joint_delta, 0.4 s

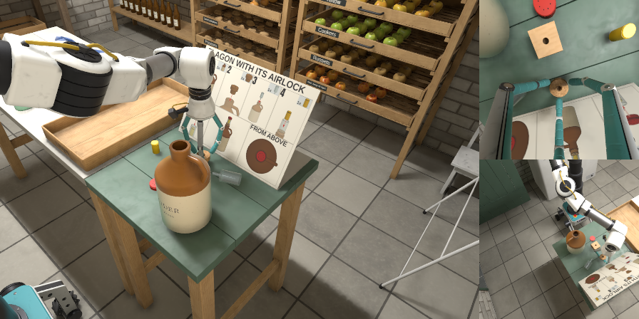R joints 61 13 -78 44 67 -73 -13, 698 -164 38, 0 0 -100, 71 70 0, 46, tips 0 -29 199, 26 15 200, -26 15 200. Torso joints 496. Base. Camera 183 -788 716, 56 51 -66, 69 -72 3

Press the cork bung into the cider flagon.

R497496499491498506498454t500532489i461477483m539477484 B500500500
